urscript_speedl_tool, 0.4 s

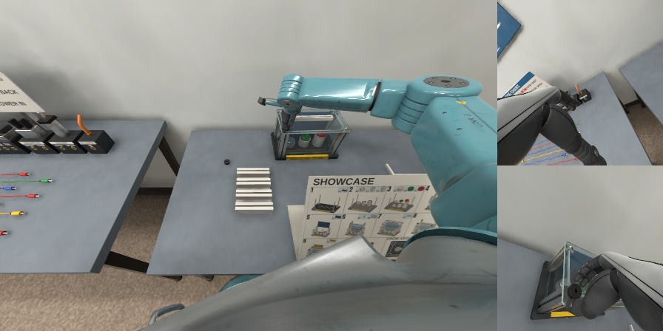R 153 426 534, 0 100 0, 48 0 88, 35, tips 14 22 124, 24 72 125, 6 72 125. L -480 178 142, 0 100 0, 34 0 -94, 96, tips 15 12 123, 21 -106 124, 4 -106 125. Base. Head -20 52. Camera 1391, 0 79 62, 100 0 0

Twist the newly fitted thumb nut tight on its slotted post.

speedl(in_tool([-0.003, -0.002, 0.001, 0.02, -0.02, -1.95]), a=5) # right
rq_move(160) # right
set_thumb([0.000, 0.000, 0.000]) # right
set_index([0.000, 0.000, 0.000]) # right
set_middle([0.000, 0.000, 0.000]) # right
speedl(in_tool([0.000, 0.000, 0.000, 0.00, 0.00, 0.00]), a=5) # left
rq_move(0) # left
set_thumb([0.000, 0.000, 0.000]) # left
set_index([0.000, 0.000, 0.000]) # left
set_middle([0.000, 0.000, 0.000]) # left
set_base([0.000, 0.000, 0.000])
set_head([0.00, 0.00])
